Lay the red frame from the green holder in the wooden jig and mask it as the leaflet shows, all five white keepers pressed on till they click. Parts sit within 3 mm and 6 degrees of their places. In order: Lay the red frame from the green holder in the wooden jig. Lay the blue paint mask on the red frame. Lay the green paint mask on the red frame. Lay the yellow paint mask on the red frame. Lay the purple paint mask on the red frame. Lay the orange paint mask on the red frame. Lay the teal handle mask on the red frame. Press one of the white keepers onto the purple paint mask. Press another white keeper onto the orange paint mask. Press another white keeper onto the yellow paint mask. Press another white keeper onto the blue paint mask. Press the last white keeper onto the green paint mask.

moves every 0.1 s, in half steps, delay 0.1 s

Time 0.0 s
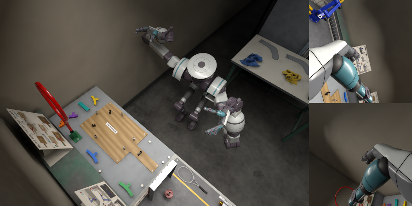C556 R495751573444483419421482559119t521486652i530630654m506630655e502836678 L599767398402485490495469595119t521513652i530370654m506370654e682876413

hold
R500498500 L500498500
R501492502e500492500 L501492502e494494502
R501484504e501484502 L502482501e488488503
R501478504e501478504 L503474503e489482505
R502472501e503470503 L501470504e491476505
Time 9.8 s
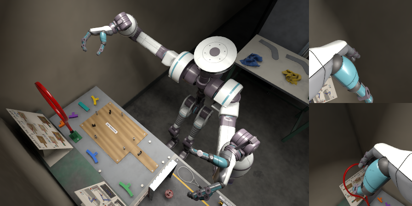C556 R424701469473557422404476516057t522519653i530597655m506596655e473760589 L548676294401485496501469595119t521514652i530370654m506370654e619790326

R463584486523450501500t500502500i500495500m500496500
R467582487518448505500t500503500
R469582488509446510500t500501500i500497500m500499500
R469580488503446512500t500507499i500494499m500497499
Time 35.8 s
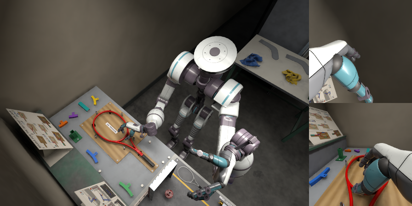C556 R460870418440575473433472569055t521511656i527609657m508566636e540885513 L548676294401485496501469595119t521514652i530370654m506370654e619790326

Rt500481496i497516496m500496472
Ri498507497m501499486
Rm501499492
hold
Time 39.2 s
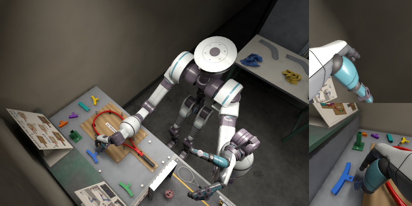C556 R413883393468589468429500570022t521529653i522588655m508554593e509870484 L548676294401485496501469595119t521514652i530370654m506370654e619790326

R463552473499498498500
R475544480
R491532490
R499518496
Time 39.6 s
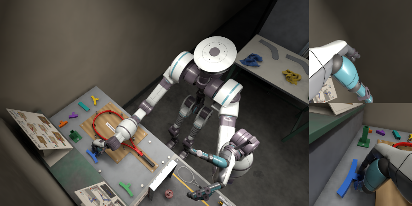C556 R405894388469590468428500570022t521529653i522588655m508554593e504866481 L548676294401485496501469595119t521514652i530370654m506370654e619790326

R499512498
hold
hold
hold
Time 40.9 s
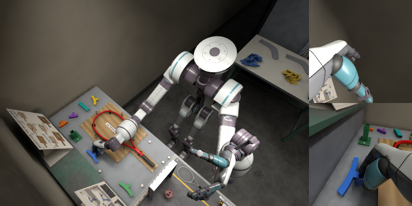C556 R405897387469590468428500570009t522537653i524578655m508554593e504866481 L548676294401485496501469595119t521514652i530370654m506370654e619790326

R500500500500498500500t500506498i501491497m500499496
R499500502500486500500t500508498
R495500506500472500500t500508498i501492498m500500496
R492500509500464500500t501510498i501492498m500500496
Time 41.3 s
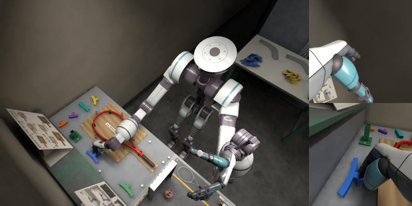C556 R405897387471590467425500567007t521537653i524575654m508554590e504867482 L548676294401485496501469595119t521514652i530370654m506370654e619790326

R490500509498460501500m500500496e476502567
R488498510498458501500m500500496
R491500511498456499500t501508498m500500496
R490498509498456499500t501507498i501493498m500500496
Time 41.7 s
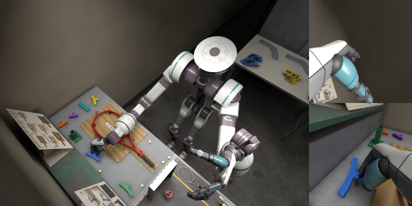C556 R404897388481590460410500543006t521538653i524575655m508554585e500867495 L548676294401485496501469595119t521514652i530370654m506370654e619790326

R488500510498456499500t501506499m500500496
R486500510498456499500i501494499m500501497
R486498510498456499500t501506499e459472558
R486498510498456501500t501505499i501495499m500501500e456466555
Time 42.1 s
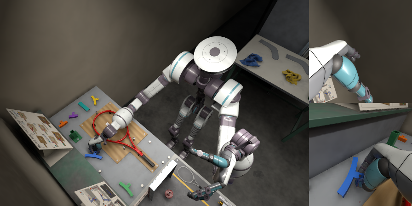C556 R402897390495590456401500512007t521537653i524575655m509554580e494864507 L548676294401485496501469595119t521514652i530370654m506370654e619790326

R486498510500456500500t501504499i500496499
R488500510499456498500t501503499i500497499m500500503
R488498508497458497500t501502499i500498499m500500504
R490500507498460499500m500500505
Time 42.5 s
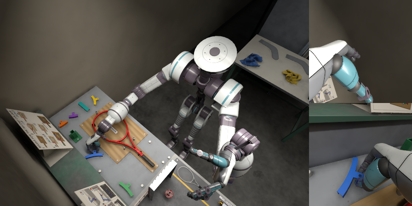C556 R401897392509590458402500479008t521537653i524576655m509555581e485857517 L548676294401485496501469595119t521514652i530370654m506370654e619790326

R489498505498466499500m500500504
R493498504498480499500t501506499i501494499
R497498503t501509498i502491498m500500498
Rt501509498m500500496
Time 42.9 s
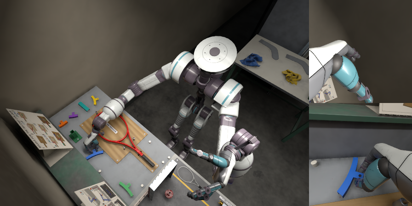C556 R399897393519590460410500457008t522537653i524576655m509555586e479851520 L548676294401485496501469595119t521514652i530370654m506370654e619790326

hold
Rt500507499i500493498m500500496
hold
R499500498t500503499i500497499m500500499
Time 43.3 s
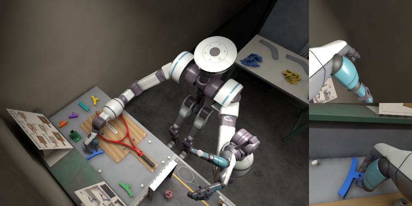C556 R399897393519589460410500457007t522538653i524575655m509555582e479851520 L548676294401485496501469595119t521514652i530370654m506370654e619790326

R497498497t501500500i501500500m500500502
R497498497501500502500i501501500
R499498498t501499500
Ri500501500
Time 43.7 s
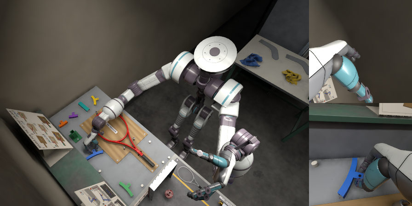C556 R399896393519589460410500457009t521537653i524576655m509555581e478851520 L548676294401485496501469595119t521514652i530370654m506370654e619790326

Rt500499500
R500486500500502500500t500495500i499505500m500500501
R502460501500506500500t500492500i499510500m500500503
R511446501500518500500i498509500
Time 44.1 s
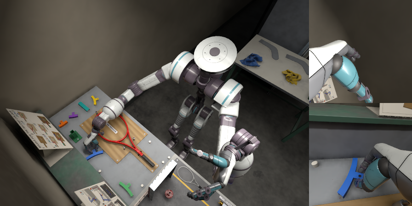C556 R399895392519590460409500458012t522535653i524579655m509555582e478851520 L548676294401485496501469595119t521514652i530370654m506370654e619790326

R525450499502538499500m500500507
R534462496502552499500t500499500m500500507
R534470496500556500500i500500499m500500506
R534478494501556502500t500501500e540538457
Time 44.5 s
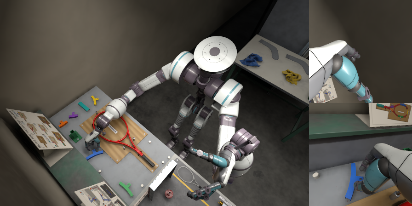C556 R403885392509590456402500481023t522528653i522588655m509555589e483855519 L548676294401485496501469595119t521514652i530370654m506370654e619790326

R534486494502558501500m500500502e538534445
R534488494502558499500
R531490493502556499500
R531492491504556501500
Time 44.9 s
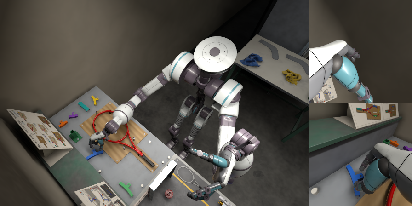C556 R409881392490589456403501523022t522529653i523587654m509555593e491863509 L548676294401485496501469595119t521514652i530370654m506370654e619790326

R531496491504558501500
R531500491504558499500e533506413
R529502492504556499500e527498413
R527504492504556499500e529492412
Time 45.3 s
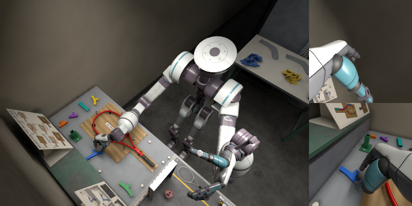C556 R414879391474589464421501561022t522529653i523587654m509555593e499866492 L548676294401485496501469595119t521514652i530370654m506370654e619790326

R524508491504558499500e529488408
R521510492502554501500e525484414
R519512492504546501500e520482425
R510508493502534499500
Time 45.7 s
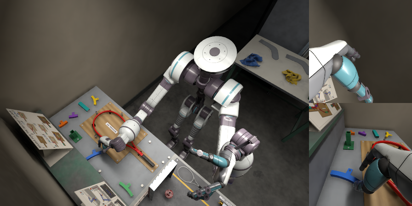C556 R418881390462590478452501588022t522529653i523587654m509555593e505864474 L548676294401485496501469595119t521514652i530370654m506370654e619790326

R505504496
R502504499502504499500
hold
R500500500
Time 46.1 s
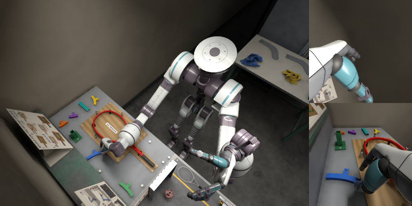C556 R419882390459590485466501594022t522529653i523587654m509555593e507862467 L548676294401485496501469595119t521514652i530370654m506370654e619790326

R492512500
R476532497500498500500
R463548496500496500500
R455558496500494500500
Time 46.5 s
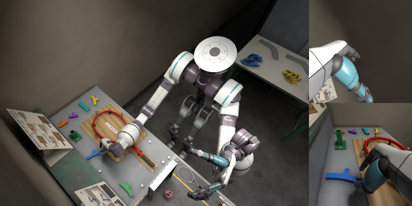C556 R417885389459590485465500594022t522529653i523587654m509555593e506862467 L548676294401485496501469595119t521514652i530370654m506370654e619790326

R462554497
R479538498
R493522498
R498516499
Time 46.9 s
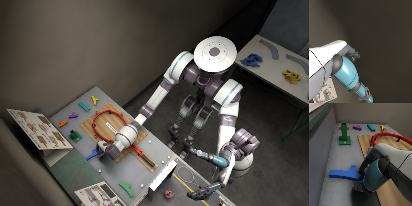C556 R410896389460590484463500593022t522529653i523587654m509555593e505861466 L548676294401485496501469595119t521514652i530370654m506370654e619790326

R498510499
hold
hold
hold
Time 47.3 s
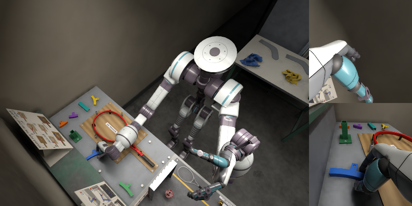C556 R409898389460590484463500593022t522529653i523587654m509555593e505861466 L548676294401485496501469595119t521514652i530370654m506370654e619790326

hold
Rt500503500i500498500
Rt499507500i500495500
Rt500510500i501491500
Rt500511500i501490501
Rt500506500
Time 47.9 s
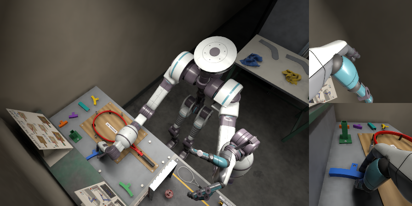C556 R409898389459590484463500593010t522537653i523581655m509555593e505861466 L548676294401485496501469595119t521514652i530370654m506370654e619790326

Rt500503499i500497499m500500499
Rt500507497i501493497m500500496
Rt501511496i502490496
R499484502500498500500m500500496e490498509
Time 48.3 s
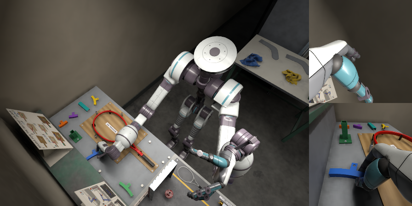C556 R409898389459590484463500593005t522541653i524577654m509555590e505861466 L548676294401485496501469595119t521514652i530370654m506370654e619790326

R497454505500494500500m500500496
R491434519499480498500t501510497i501490497m500500496
R485434540499462498500m500500496
R481446558500448500500t501511497i501488497m500500496
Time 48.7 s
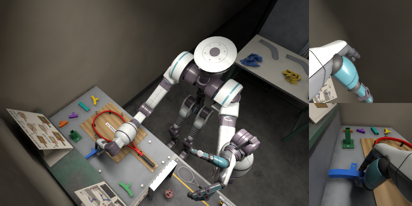C556 R408889390461590481457500590004t522541652i524577654m509555586e503861470 L548676294401485496501469595119t521514652i530370654m506370654e619790326

R481458562500444500500m500500496e466520633
R480470560500442500500m500500496e465508635
R479478556499440498500m500500497
R481482556498440499500
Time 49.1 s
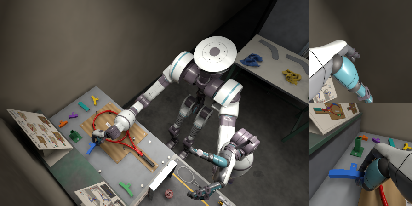C556 R405879403473590467421499562004t521541652i524576655m509555580e496865497 L548676294401485496501469595119t521514652i530370654m506370654e619790326

R481484556498442501500
R483488555498442501500e471472627
R482490553498442499500e468460624
R482494551498440499500e469452615
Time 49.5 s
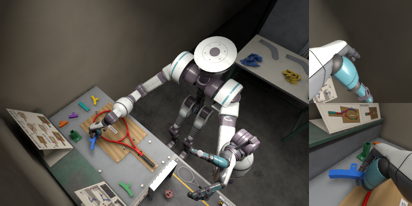C556 R403876414489591459403499523004t521541652i524576655m509555579e491862523 L548676294401485496501469595119t521514652i530370654m506370654e619790326

R481498549498440499500e469446607
R482500547498442499500e467438595
R484504544498442499500
R483504541498442499500t502512497m500501499
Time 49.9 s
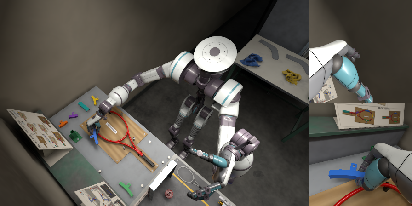C556 R400876424508591459402499479004t521541652i524576655m509555579e484850546 L548676294401485496501469595119t521514652i530370654m506370654e619790326

R484510538497442497500
R486510531495446497500
R488512524496452499500
R492512515498466499500
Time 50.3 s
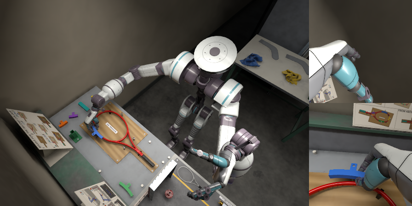C556 R399878431524591465419499442004t521541652i524577655m509556579e477838556 L548676294401485496501469595119t521514652i530370654m506370654e619790326

R493504506498484499500
hold
R501502502
hold
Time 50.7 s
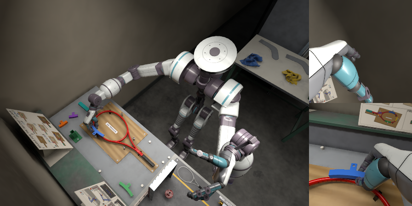C556 R398879432528590467426499433004t521541652i524577655m509556579e476836555 L548676294401485496501469595119t521514652i530370654m506370654e619790326

hold
R501510502499504496500
R502520501498510492500
R504524501496508495500
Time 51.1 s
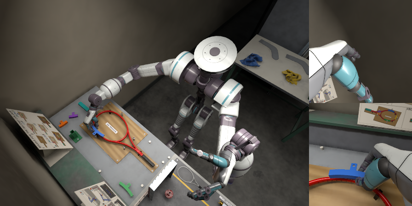C556 R398880433529589466424500435004t521541652i524577655m509556579e476836555 L548676294401485496501469595119t521514652i530370654m506370654e619790326

R502520499498504499500
R500518500
R500518500
R500520500
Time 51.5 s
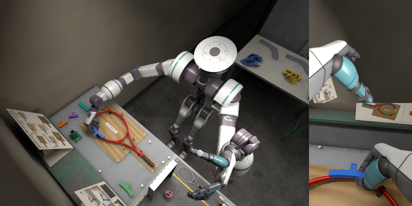C556 R399885433530588464422500437004t521541652i524577655m509556579e478839555 L548676294401485496501469595119t521514652i530370654m506370654e619790326

R500522500
R500520500
R500516500
R500510500
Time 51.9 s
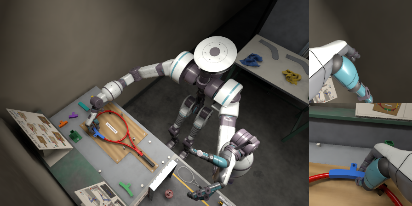C556 R399889433530588464422500437004t521541652i524577655m509556579e479840554 L548676294401485496501469595119t521514652i530370654m506370654e619790326

hold
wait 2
Rt502508498i501491497
R502500499t501503499i501497499
Rt500499500i500501500
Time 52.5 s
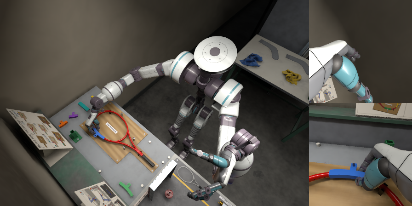C556 R399890433529588464422500437004t522541653i524577655m509556579e479841554 L548676294401485496501469595119t521514652i530370654m506370654e619790326

R500500500
Rt500499500i500501500
R500494500t500499500
R501472498t500497500i499503500
